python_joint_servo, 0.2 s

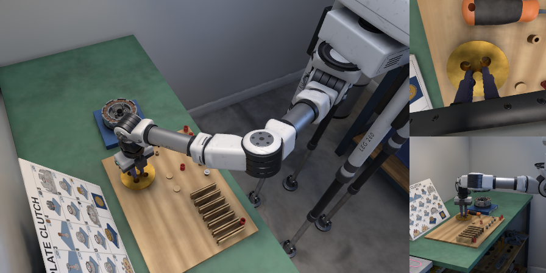R joints -26 94 105 84 83 76 22, 801 -147 45, 0 -1 -100, -98 -21 0, 17. Torso joints 672. Base. Camera 932 410 933, -35 -52 -78, -87 49 7
arm.servo_j([-0.454, 1.649, 1.827, 1.460, 1.454, 1.319, 0.376])
arm.gripper.move(0.017)
torso.move(0.672)
base.move(0.000, 0.000, 0.000)

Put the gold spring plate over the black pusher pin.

arm.servo_j([-0.459, 1.668, 1.813, 1.467, 1.439, 1.335, 0.384])
arm.gripper.move(0.000)
